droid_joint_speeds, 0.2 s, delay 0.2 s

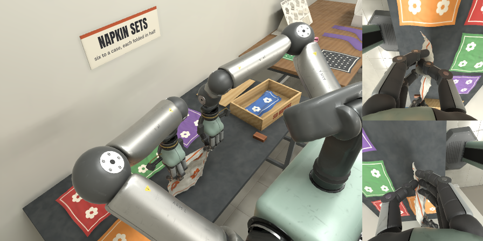R joints 133 22 -113 113 -70 34 0, 460 -83 220, 0 0 -100, -100 3 0, 0, tips 0 -18 143, 23 -5 144, 0 -1 146, -23 -5 144. L joints 133 25 -115 113 -70 33 -5, 466 103 221, 1 0 -100, 100 -1 1, 0, tips 0 -2 142, 23 4 143, 0 -19 147, -23 3 144. Torso joints 652. Base. Camera -4 435 934, 59 -49 -64, -69 -72 -9

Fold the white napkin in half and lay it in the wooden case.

[0.33, -0.08, -0.19, -0.10, 0.13, 0.31, -0.06, 1.00, 0.000, 0.000, 0.000, 0.000, 0.000, 0.000, 0.000, 0.000, 0.000, 0.000, 0.000, 0.000, 0.31, -0.09, -0.18, -0.09, 0.12, 0.29, -0.06, 1.00, 0.000, 0.000, 0.000, 0.000, 0.000, 0.000, 0.000, 0.000, 0.000, 0.000, 0.000, 0.000, -0.001, 0.000, 0.000, 0.00]
